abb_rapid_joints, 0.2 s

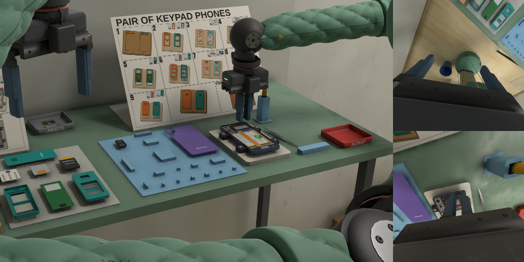R joints 119 62 -115 119 -78 85 -104, 657 -328 43, -1 0 -100, -39 -92 0, 12. L joints 120 65 -83 120 -61 112 -118, 550 327 302, 0 0 -100, 0 -100 0, 110. Torso joints 489. Camera -111 798 604, 58 -71 -41, -77 -64 3
T_ROB_R: MoveAbsJ [118.9,62.2,-115.2,119.1,-78.3,84.5,-103.6], vmax, fine, tool0;
T_ROB_R: g_MoveTo 12.3;
T_ROB_L: MoveAbsJ [119.5,64.6,-82.5,120.0,-60.6,111.9,-117.9], vmax, fine, tool0;
T_ROB_L: g_MoveTo 110.0;
Set_torso [488.8];

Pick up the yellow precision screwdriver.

T_ROB_R: MoveAbsJ [119.0,62.3,-115.0,119.0,-78.0,84.8,-103.6], vmax, fine, tool0;
